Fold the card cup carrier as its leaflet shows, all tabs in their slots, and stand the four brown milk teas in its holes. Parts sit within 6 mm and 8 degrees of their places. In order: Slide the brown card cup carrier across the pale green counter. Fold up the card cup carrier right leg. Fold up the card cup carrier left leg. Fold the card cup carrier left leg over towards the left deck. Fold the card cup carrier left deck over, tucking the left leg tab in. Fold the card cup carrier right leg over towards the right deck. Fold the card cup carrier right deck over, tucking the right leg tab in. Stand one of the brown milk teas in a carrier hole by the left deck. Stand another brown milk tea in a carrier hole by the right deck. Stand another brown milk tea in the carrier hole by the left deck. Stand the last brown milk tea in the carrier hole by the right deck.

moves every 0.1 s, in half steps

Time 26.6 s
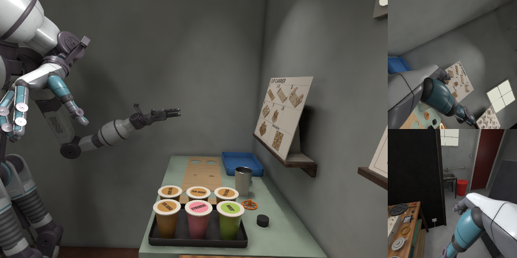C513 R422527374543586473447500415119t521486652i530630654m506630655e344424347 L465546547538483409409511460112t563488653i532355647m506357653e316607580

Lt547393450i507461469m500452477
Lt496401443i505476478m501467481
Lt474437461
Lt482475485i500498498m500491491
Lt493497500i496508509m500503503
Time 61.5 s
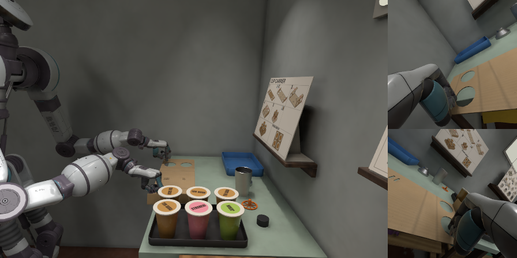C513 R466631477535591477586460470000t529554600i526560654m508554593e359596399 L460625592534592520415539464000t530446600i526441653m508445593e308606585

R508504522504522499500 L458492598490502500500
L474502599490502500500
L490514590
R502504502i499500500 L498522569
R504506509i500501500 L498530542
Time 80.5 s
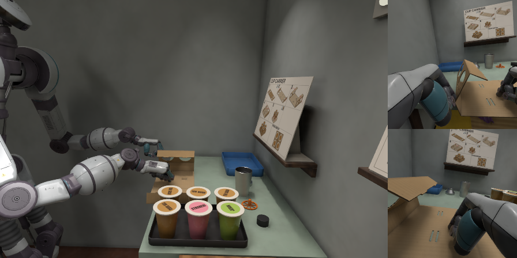C513 R473631517539585536591468475000t530554600i526560654m508554593e358600412 L454617564545582465412535467000t530446600i525437655m508445593e295603593

Li502509497
Li501508497
L503504496
L502478476501506496500
L501446451503510492500
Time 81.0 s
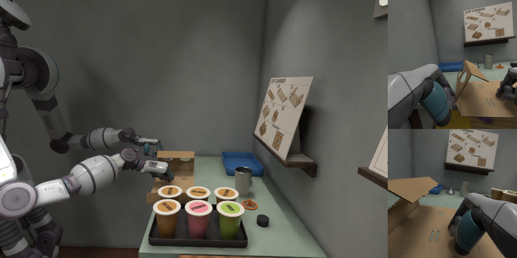C513 R473631517539585536591468475000t530554600i526560654m508554593e358600412 L454616563546581464412535468000t530446600i526442653m508445593e295603593

L502428435504516487500i501504498
L504438434504518487500
L507482448507522485500
L508528465507522485500
Ri499501500 L505556472506516491500
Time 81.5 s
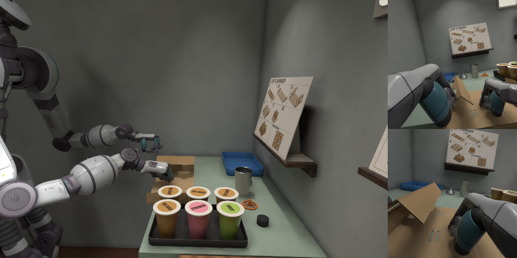C513 R473631517539585536591468475000t530554600i526560654m508554593e358600412 L454606549550578462413548484000t530447600i527443653m508445593e297601597

L503554470
Ri499502500 L505542470i500502499
L505532474
L504520487i500501500
Ri499502500
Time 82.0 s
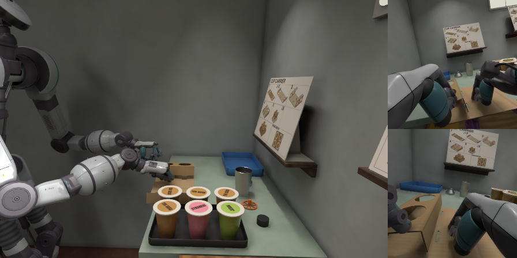C513 R473631517539585536591468475000t529554600i526560653m508554593e358600412 L454614542550577461414549488000t530447600i526443653m508445593e296603594

Li500501500
Li499500500
Ri499503500 L506506501500500500500
Ri499504500
Li499500500
Ri499505501
Li500499500
Ri498506501 L506504503
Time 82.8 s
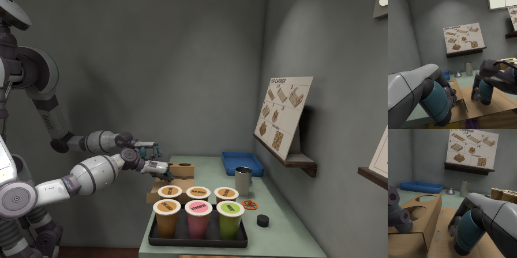C513 R473631517539585536591468475000t529554600i526560654m508554593e358600412 L454615542550577461414549487000t530446600i526441653m508445593e296603593

L505502505
Ri498507501 Li499498501
L504508501
Ri498508501 L505518497
L505522495
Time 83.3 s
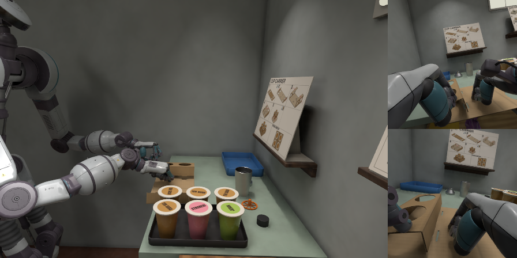C513 R473631517539585536591468475000t529554600i526560654m508554593e358600412 L454615543550577461414550487000t530446600i526441653m508445593e296603594

Ri498508502 L505518497
Ri498509502
hold
Ri498510502
Ri498511502
L506506501
L506504503
Ri497511502
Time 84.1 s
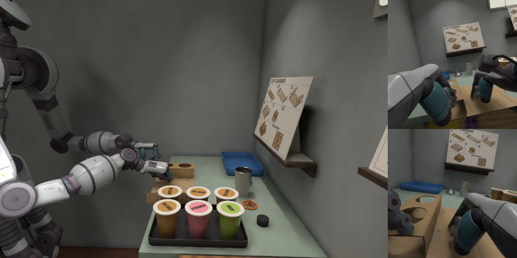C513 R473631517539585536591468475000t529554600i526561654m508554593e358600412 L454616542550577461414550487000t530446600i526440654m508445593e296603593

Ri497511502
Ri497512502 L506508499
L506510499
hold
hold
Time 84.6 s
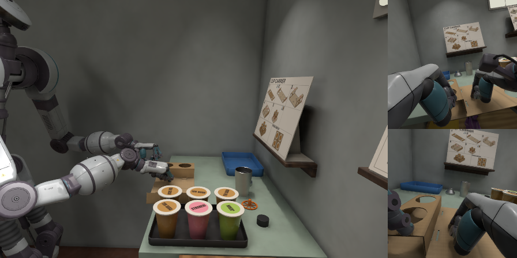C513 R473631517539585536591468475000t530554600i525562654m508554593e358600412 L454617542550577461414550487000t530446600i526440654m508445593e296603593

Ri497512502
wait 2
L504510499
Ri497513502 L505514497
L505516495
L507516497
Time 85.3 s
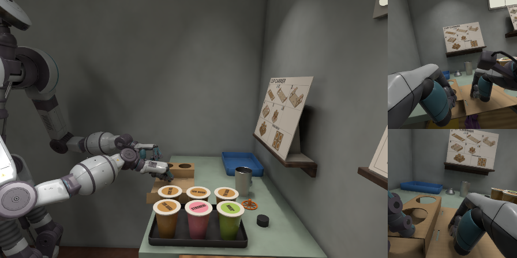C513 R473631517539585536591468475000t530554600i525562654m508554593e358600412 L454618542550577461414550487000t530446600i526440654m508445593e296603593

L505520497
L505526497
L507526497
hold
L508516499
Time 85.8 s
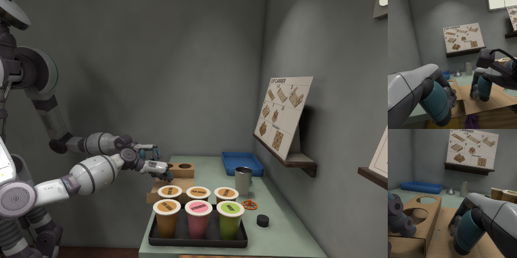C513 R472631517539585536591468475000t530554600i525563655m508554593e358600412 L454618542551576461415551487000t530446600i526439654m508445593e295603592

L508506499i500501499
L510496502
L508488501
L506486501i500499500
hold
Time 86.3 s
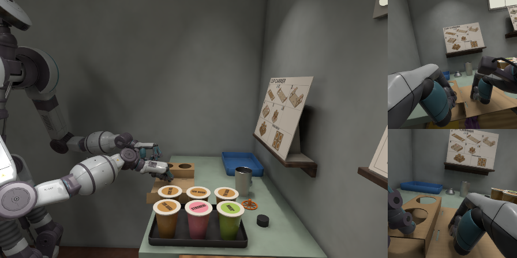C513 R473631517539585536591468475000t530554600i525562654m508554593e358600412 L454616542550577461414550487000t530446600i526441653m508445593e296603593

L506502501
hold
hold
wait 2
L502510500
hold
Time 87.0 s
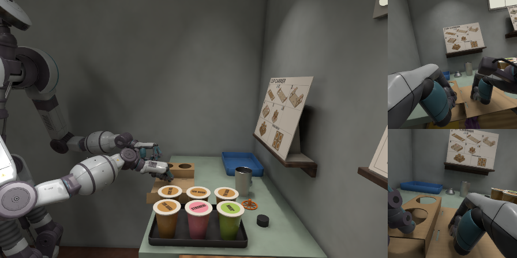C513 R473631517539585536591468475000t530554600i525562654m508554593e358600412 L454616542550577461414550487000t530446600i526441653m508445593e296603593

hold
hold
R504516499499498504500
R498500498499496504500
R489486492497498504500
R475476483497504504500i498508501e493498482 L502500498
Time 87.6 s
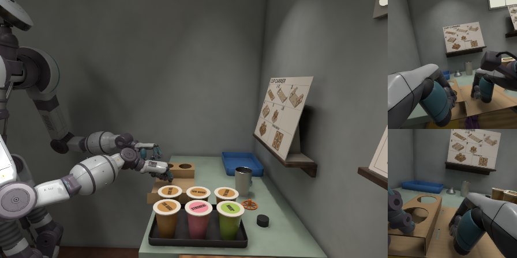C513 R472630517538585536592469477000t530555600i524568656m508554593e358600410 L455616542550577461414549487000t530446600i526441653m508445593e296603593

R456472464497512504500i501495499e478502476 L502492490498500502500
R443478447495516503500i501492498e463506467 L502484480495500503500
R440484430495518503500i501493498 L508476465493502505500
R440492418493520505500i501496499 L515478450491502506500
R441500410493520505500e446506452 L520488435489504506500
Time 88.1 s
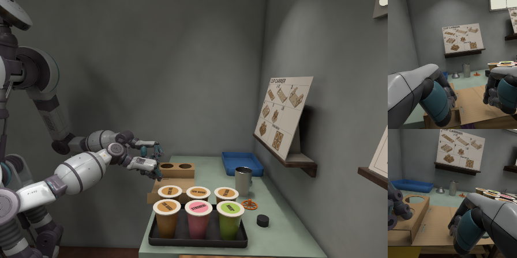C513 R459624503540587528589470466000t530555600i526561654m508554593e349602401 L456611536548577457413547486000t530446600i526441653m508445593e300605589

R446502407493520505500e448502450 L521496427489504506500
R450506404493522505500e448500448 L522506425489502506500
R452510404495522505500e448498452 L520514422486502508500
R459514401493522505500e452494451 L517526426486502508500
R470516399493522505500e456490451 L519534430486504508500
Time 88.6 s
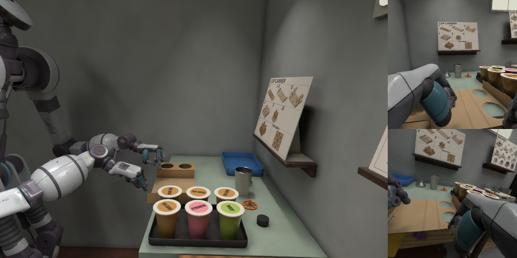C513 R448625481541589519584471453000t530555600i526561654m508554593e336601388 L461612518543574448410541484000t530446600i526441653m508445593e309609576

R486524398493520505500e465488455 L516544434489504506500
R506528401493518505500e477488461 L515550442489502506500
R530530424495512503500e497488473 L509554451
R546524449e515488486 L506550467495500503500
R549516478e522494500 L504542478
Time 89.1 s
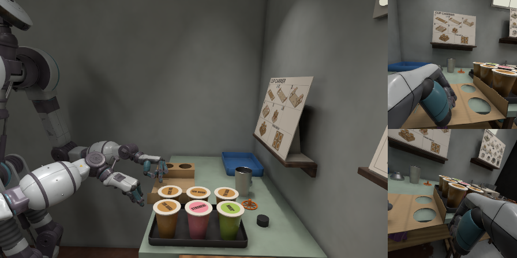C513 R450630457540591509577471443000t530555600i526561654m508554593e332598380 L465624503538571441408535482000t530446600i526441653m508445593e312612567

R540510493e523498508 L500534488
R522506502e515500509 L499520494
hold
hold
hold
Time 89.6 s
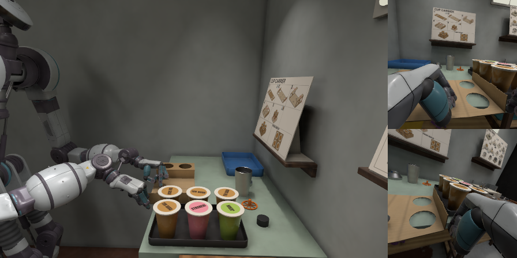C513 R455632457540591509577471443000t530555600i526561654m508554593e335598381 L465628501538571441408534482000t530446600i526441653m508445593e312612566

hold
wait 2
L498500502
L496498501
hold
hold
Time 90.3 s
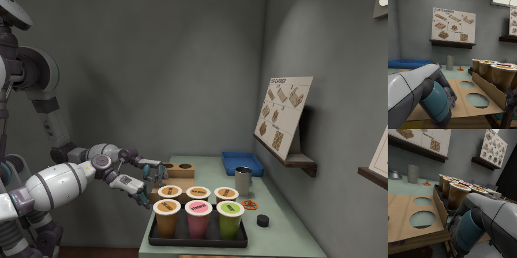C513 R455632457540591509577471443000t530555600i526561654m508554593e335598381 L464628501538571441408534482000t530446600i526441653m508445593e312612566

hold
R508508503 L502514498
R513516506 L505528497
R512516512 L503532496
R505508515 L502526498
R501504518 L498526500
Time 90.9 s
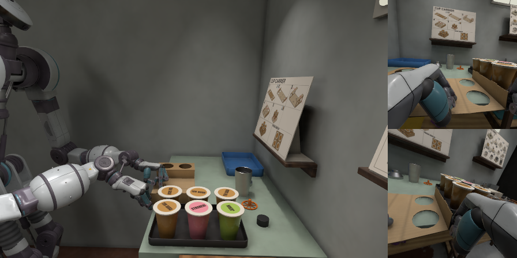C513 R457634459540591509577471443000t530555600i526561654m508554593e336599384 L465631501538571440408535482000t530447600i526441653m508445593e312612566

R498502520 L498530500i499497501
R501492516 Li499497501
R504480511
R505470507i500496499e513496496 Li499499500
R505462507e515494495
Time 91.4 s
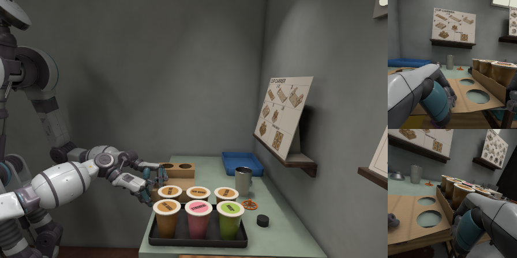C513 R456631461540591509577471443000t530555600i525563655m508554593e337599386 L464631501539570440408536482000t530446600i526439654m508445593e311612566

R506456511500498500500i501495498e517494497
R505448519500496498500e518496501
R505442529500492498500i501495498 Li499499500
R503438541501490496500i500499500
R502446557503488496500
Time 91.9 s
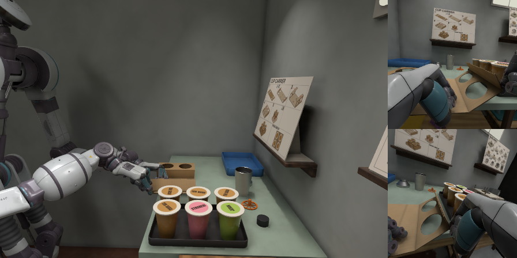C513 R457619466541590511579470447000t530555600i526560654m508554593e342598386 L465631501539570440408536482000t530446600i526440654m508445593e312612566

R502458569507486495500i500498499e522504526
R502470578511484494500i501494498e520504526
R503480572511484494500e513502517 Li499499500
R503500515511488498500i501494498
R507522448508492501500
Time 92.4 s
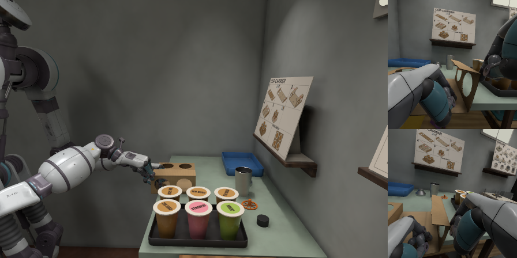C513 R456612482543588521583470453000t530555600i526560654m508554593e345599390 L465631501539570440408536482000t530446600i526440654m508445593e312612566

R506552410509496506500e459472413
R506568412509496508500e460472420 L500526500
R507568436e467480445 L502510500503498505500
R507558461e475492471 L504488503
R505542485i500501500e483500491 L506460513507496505500i499499500
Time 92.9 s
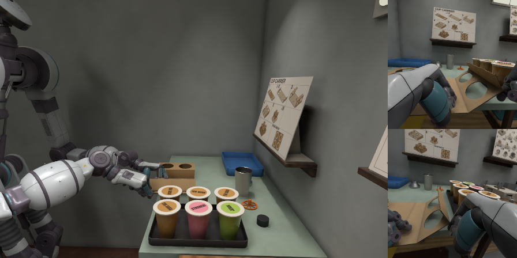C513 R457626464539588527586476455000t530555600i526557653m508554593e336594375 L465631501539571441408535482000t530446600i526440654m508445593e311612565

R501532496e490502500 L509432528511494506500
R497522504i500501500 L512426545513492506500
R497520506i499503501 L515440562515492507500i500498501e525492517
L521456575515490507500e529490530
L526462582515490507500i500499500e530488534
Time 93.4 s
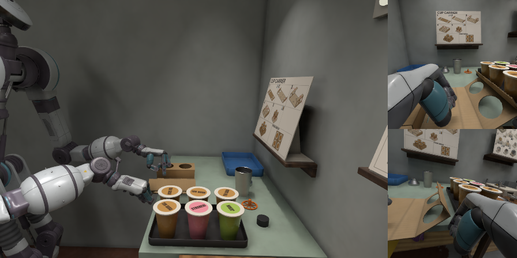C513 R457631464539588527586476455000t530555600i526559653m508554593e335595376 L468615513539578451408533479000t530446600i526440654m508445593e316611566

L525474584515490507500i500501500
L525482584515492507500
R498504500 L522496581513492506500
L521506573511494504500
L516522558
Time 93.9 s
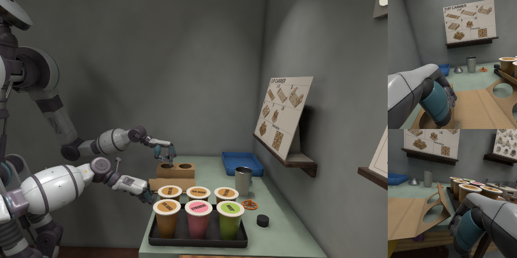C513 R457632464539588527586476455000t530555600i526560653m508554593e335595376 L474611532538584462408531476000t530446600i526440654m508445593e323608575

L511536539
L505540519i500501500
L501534506
L498528500i500501500
L498530500i500499500
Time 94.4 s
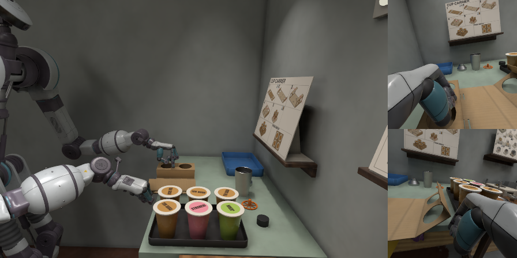C513 R457631464539588527586476455000t530555600i526560653m508554593e335594376 L476617539539585464408532476000t530446600i526440654m508445593e322607577

L498532500
Li500501500
L500532498i499499501
hold
Li500502499
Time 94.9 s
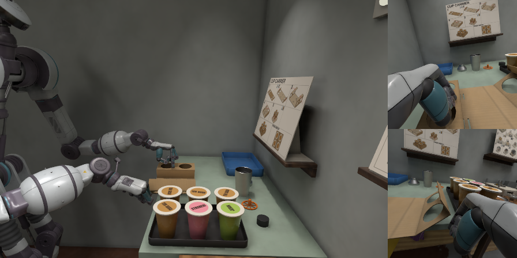C513 R457632464539588527586476455000t530555600i526560653m508554593e334595376 L476617539540584464409533476000t530446600i526439654m508445593e321607577

L502530498501498506500i500503499
Li500502499
R508498501
R510498502 L502530500
Li499500500
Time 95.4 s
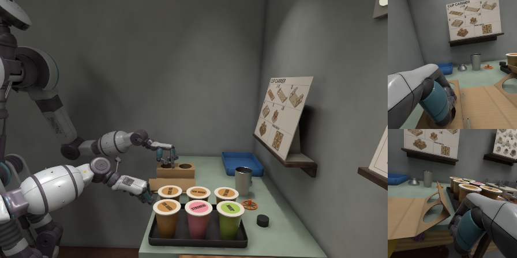C513 R457632464539588527586476455000t530555600i526560653m508554593e335595376 L476617539540584464409532475000t530446600i526440654m508445593e321608576

Li499500500
hold
Li500501500
R505502505
R504504525 Li500503499
R501506551502500502500
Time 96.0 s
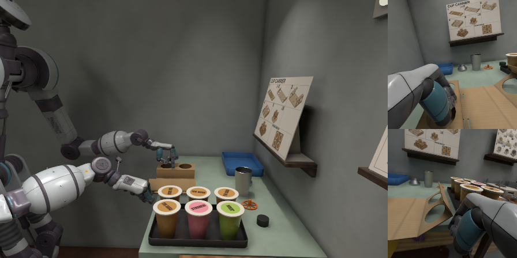C513 R457632467539588527586476455000t530555600i526560653m508554593e335595377 L476617539540584464409533475000t530446600i526439654m508445593e321608577

R502506569e517526554
R503506576e520524558
R503508572i499503501e520522558
R502508567e516520556 Li500504499
R503504549i500502501e513514541
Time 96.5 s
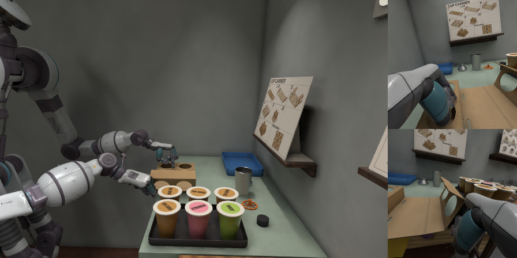C513 R457633483538588528586477454000t530555600i525563654m508554593e339601391 L476617539540584464409532475000t530446600i526440654m508445593e321608576

R503502531
R503496515i501496499 Li500503499
R503492509i500496499
R503480509500498500500i501495498
R502472511498494498500i501494498
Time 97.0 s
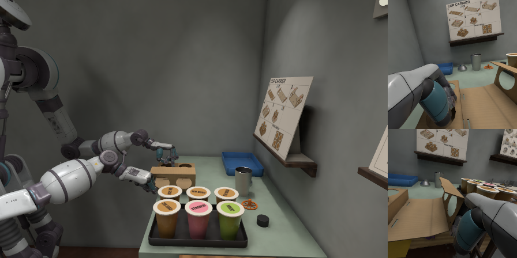C513 R457630486538588528586477455000t529555600i526561654m508554593e340602394 L476617539540585464409532475000t530446600i526440654m508445593e321608577

R502466513499490494500 Li500503499
R501464514499488492500
R502462523500488490500e511490486
R500464533502488488500
R501468539504486487500i501496499
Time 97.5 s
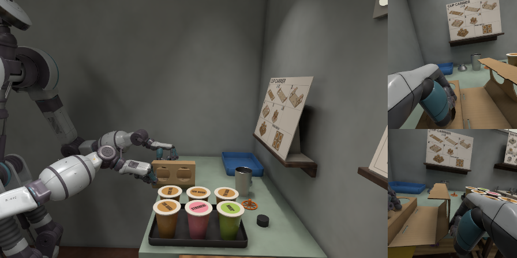C513 R457622491543585532588470463000t529554600i526560654m508554593e343600391 L476617540540585465409532475000t530446600i526440654m508445593e321608577

R501478541506484489500
R501488529503488492500
R501496514 Li500504498
hold
Ri500496499
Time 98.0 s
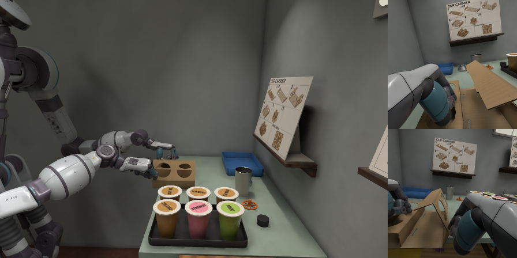C513 R457619496545582536588466468000t530555600i526560654m508554593e343600391 L476617540540585464409533475000t530446600i526440654m508445593e321608577

Li500502499
R501500506 Li499501500
R498488512500500498500
R497472526499498496500e510500510 Li500502499
R499458540497494493500e521498516 Li501506498
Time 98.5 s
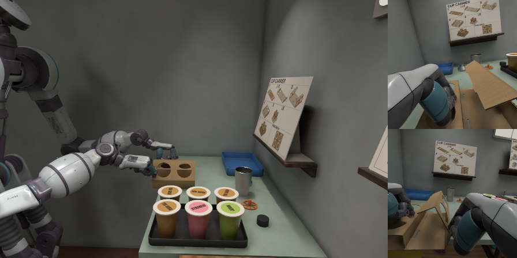C513 R456615498546581536588464469000t529554600i526559653m508554593e343600392 L476617539540585465409533475000t530446600i526439654m508445593e321608577

R502446555496488489500e531496520
R503446564494484487500e533496520 Li500505498
R504466558495480485500i500498499 Li500505498
R507512542492480486500
R505548529494482489500 L500530498
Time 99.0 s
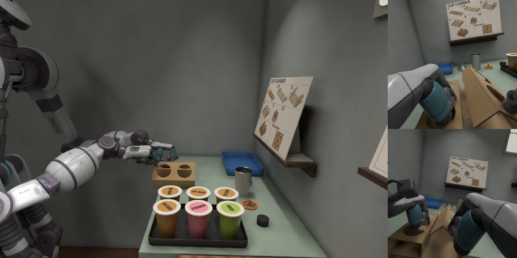C513 R457607511550578538587454482000t529554600i526558653m508554593e350599396 L476617539540585464409532475000t530446600i526441653m508445593e321608576

R505554529497490493500i500499500
R503546531e496510520
R503534529e500508522
R505526519i500499500
hold
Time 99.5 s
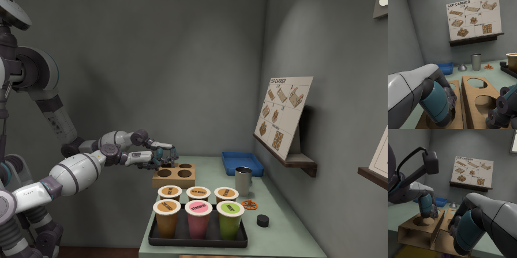C513 R457616517550577539586451487000t530554600i526559653m508554593e349601400 L476617539540585464409532475000t530447600i526441653m508445593e321608576

Li500502499
Li500503499
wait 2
R504510503 Li500502499
R504514503
R504516503
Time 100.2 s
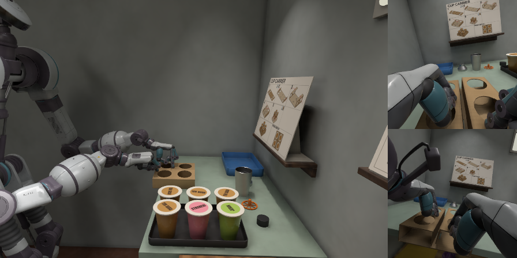C513 R457617518550577539586451486000t530554600i526559653m508554593e348601401 L476617539540585464409532475000t530447600i526441653m508445593e321608576

R504512503i499500500
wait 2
Ri500499500
Li500501499
Li500500499
R504508501 Li499500499
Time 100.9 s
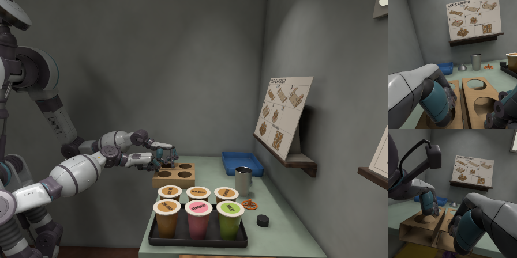C513 R457618518550577539586451486000t530555600i526560654m508554593e348602401 L476617539540585464409532475000t530447600i526441653m508445593e321608576

R506510503 Li499499500
R505512505i500498499 Li499498500
R503514505
R504518503i500497499 Li499497500
R503524505i500497499 Li499497500
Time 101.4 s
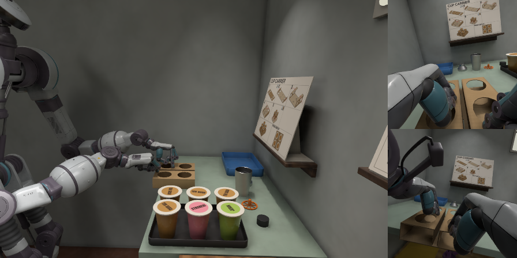C513 R457619518551577540586450486000t530555600i526560654m508554593e348602402 L476617539540585464409532475000t530447600i526440654m508445593e321608576

R506528503 Li499496500
Ri500498499
R506524503 Li499496500
R506514501i500496499
R508504501i500499500 Li499496500
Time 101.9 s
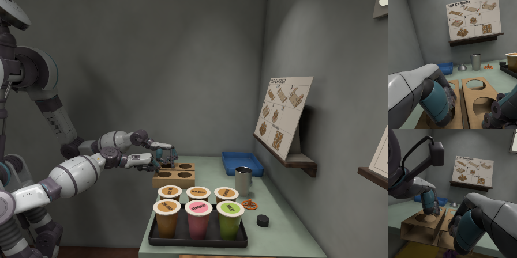C513 R456619518551576540586450486000t530555600i525562654m508554593e347602402 L476617539540585464409532475000t530446600i526439654m508445593e321608576

R508492499e513494494
R506488499i501496499 Li498495501
R506488499i500497499
R504498501i500499500 Li498494501
Li498493501
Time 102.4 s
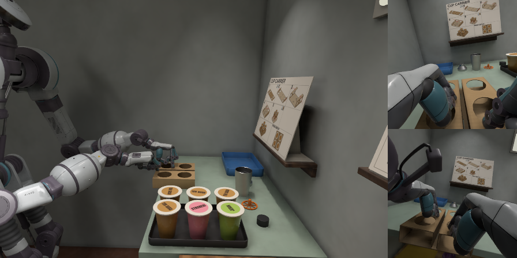C513 R457616518550577539586451486000t530555600i526560654m508554593e349602401 L476617539540585464409532475000t530446600i526439654m508445593e321608577

hold
Li498493501
Li498492501
R502508500
R502510500 Li498491502
R502510500
hold
Li498491502
hold
Li498490502
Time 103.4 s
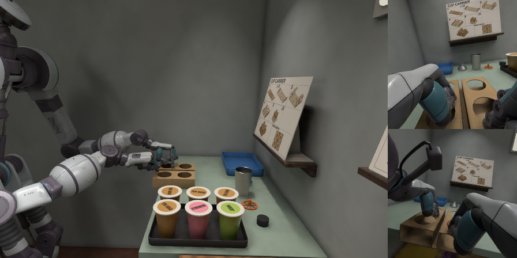C513 R457617518550577539586451486000t530554600i526560654m508554593e348602401 L476617539540585464409532475000t530446600i526439654m508445593e321608577

R504500499 L502520500502500502500
R503486492502502502500 L502496502506498499500
R506470481505506505500 L490472508511496496500i498490502
R508456465507510507500 L467454516514494490500
R511452449508514510500e506488477 L432456516517492487500i500503499
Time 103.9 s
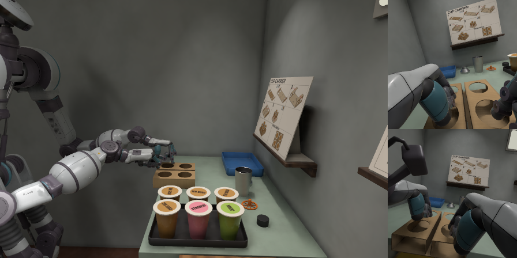C513 R459610513549577540587454481000t530554600i526560654m508554593e349601400 L472611542545585472411538475000t530446600i525434655m508445593e318609576

R514456435508514510500e506486469 L400480500517492485500i501506499
R519458426510516512500e504484464 L390502478517490483500i501504499
R523466421510516512500e501484464 L391526460519490483500i500502499e364514433
R525470417510516512500e499484463 L407542453519492485500i500501500e379504450
R525478417508516512500e497486461 L429560453516494489500e408496471
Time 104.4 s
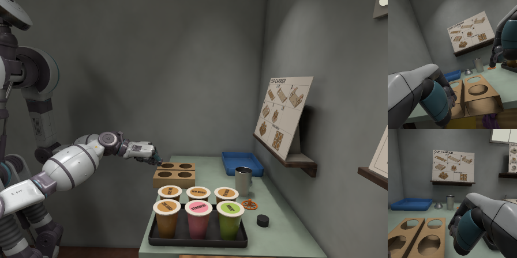C513 R463601496548578541587464467000t530554600i526560654m508554593e349597391 L450612537557581487419553476000t530446600i526440653m508445593e289612566

R525480417510516512500e497484463 L458566462510494492500e442496483
R527480418510516510500e497482463 L488566475e477498494
R528486414510516512500e495482462 L512554488502500498500e505502497
R528486414510516512500e497482463 L531532496
R526490413510516512500e497482463 L543512498
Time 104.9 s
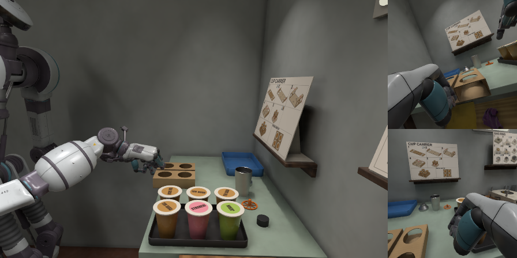C513 R470595473546578542584477451000t530554600i526560654m508554593e348593381 L449625532561579493422558477000t530446600i526440654m508445593e284612563

R524490413508516510500e496480465 L551502501
R524492413508516512500e494480464 L553504499
R524492413510516512500e496480467 L557502500e561500513
R524494413510516512500e496480467 L555502500e560500515
R524498413510516510500e494480466 L546504502e549500511
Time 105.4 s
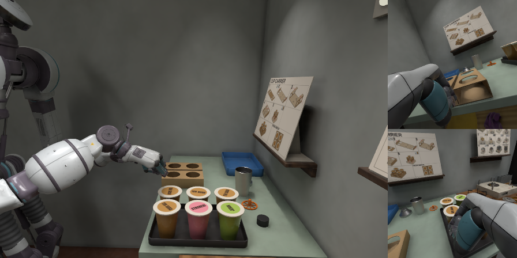C513 R475592451544579543578490438000t530554600i526560654m508554593e347588372 L463625532560579493422557477000t530446600i526440654m508445593e299613565

R524498411510516510500 L525502498
R520500410510516512500 L492498499500498502500
R518500410508514512500 L459494503502496502500
R516502411505510507500e487474461 L433490508504494503500
R514504413e484470454 L421486520504494503500
